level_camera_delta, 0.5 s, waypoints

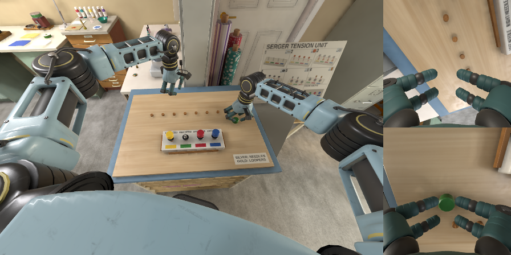R 228 526 396, 0 100 0, -100 0 -6, 24, tips 19 -20 109, 19 20 109, -19 20 109, -19 -20 109. L -86 435 493, 0 100 -1, -40 -1 -92, 28, tips 19 22 109, 19 -22 109, -19 -22 109, -19 23 109. Base. Head 15 57. Camera 560, 0 84 55, 100 0 0

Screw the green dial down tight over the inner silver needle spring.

R500500500500500500501t500500500i500500500m500500500r500500500 L491509512501497501501t500500500i500500500m500500500r500500500
